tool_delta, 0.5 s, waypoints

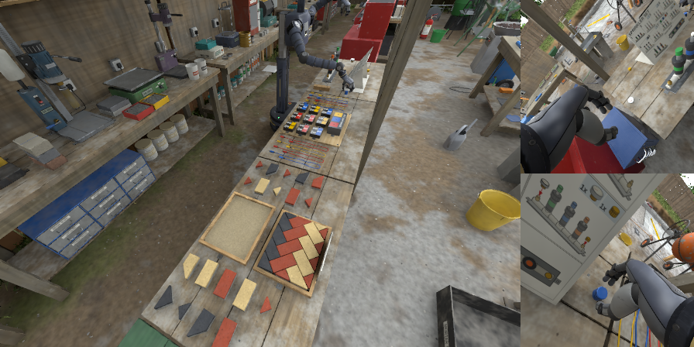R 733 921 1889, 0 100 0, 92 0 -40, 42, tips 15 19 124, 23 76 125, 6 75 125, -10 40 66, -22 39 60. L 863 533 2811, 0 100 0, -68 0 73, 34, tips 15 -22 124, 24 -71 125, 6 -71 125, -10 -40 66, -21 -39 59. Base. Camera 959, -4 72 69, 100 5 0

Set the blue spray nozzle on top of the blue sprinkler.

R501501519500500500488t500506500i500493500m500493500r500500500l500500500 L500500500500500500501t500500500i500500500r500500500l500500499 B500500500
